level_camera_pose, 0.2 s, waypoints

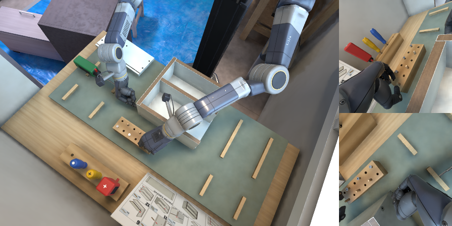R -88 769 323, 72 50 -48, -58 82 -2, 0, tips 21 44 80, 17 48 125, 6 43 74, -10 40 67, -22 39 60. L -13 756 164, 0 100 0, 91 0 41, 10, tips 18 -30 106, 18 -65 108, 6 -44 74, -10 -40 66, -21 -39 60. Base. Camera 840, 7 93 35, 100 -7 0
R478692331572550452442582498000t500500500i500500500m500500500r500500500l500500500 L497689291500600500591500541010t500500500i500500500m500500500r500500500l500500500 B500500500

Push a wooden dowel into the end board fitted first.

Ri499500500 L497692291500600500591500541010t501501500i500500499m500500501
